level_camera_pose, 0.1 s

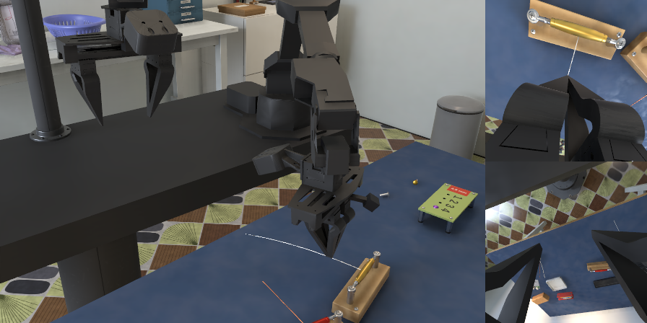R -154 226 597, -3 100 -2, 82 4 57, 66. L 122 415 550, 3 100 -2, -57 0 -82, 0. Camera 1268, 0 45 89, 100 0 0
R462557399497600498582504557066 L531604388503600498443500418000

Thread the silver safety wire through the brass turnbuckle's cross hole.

L531604387503600498442500418000
